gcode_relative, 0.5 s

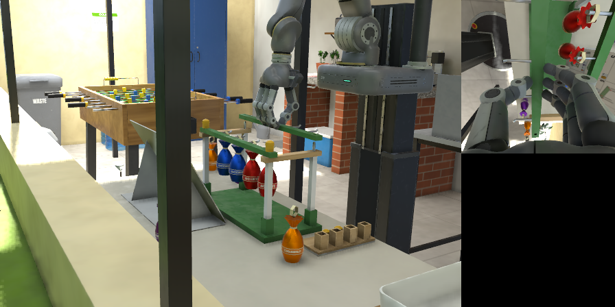R 386 31 295, 6 0 -100, 100 3 6, 18, tips 0 -23 175, 30 18 178, 0 19 178, -30 19 177. Base. Camera 1205 1333 551, -44 -87 -23, -89 45 1

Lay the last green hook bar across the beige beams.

G91 G1 X0.2 Y0.2 Z-29.6 A0.0 B0.0 C-0.3 S3.1
